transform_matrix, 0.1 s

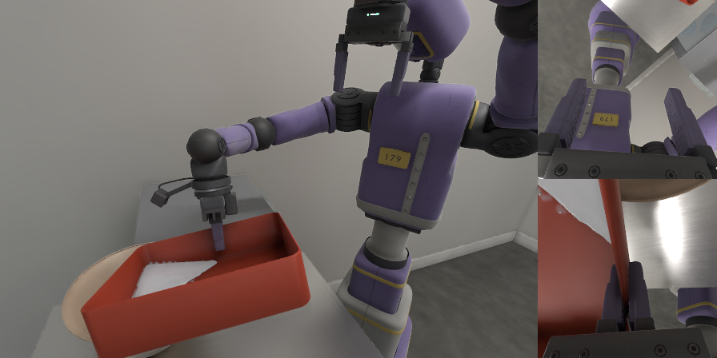R 441 -236 185, 12 26 -96, -72 -64 -26, 3. L 324 -53 471, 0 0 -100, 0 -100 0, 68. Camera 724 60 486, -76 -52 -39, -57 82 4
right matrix: 0.681 -0.723 0.116 0.441 -0.724 -0.640 0.256 -0.236 -0.111 -0.258 -0.960 0.185; gripper: 0.003
left matrix: 1.000 0.002 -0.002 0.324 0.002 -1.000 0.003 -0.053 -0.002 -0.003 -1.000 0.471; gripper: 0.068

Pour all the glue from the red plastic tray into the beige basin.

right matrix: 0.682 -0.721 0.125 0.442 -0.723 -0.639 0.262 -0.235 -0.109 -0.269 -0.957 0.186; gripper: 0.000
left matrix: 1.000 0.002 -0.001 0.324 0.002 -1.000 0.001 -0.053 -0.001 -0.001 -1.000 0.471
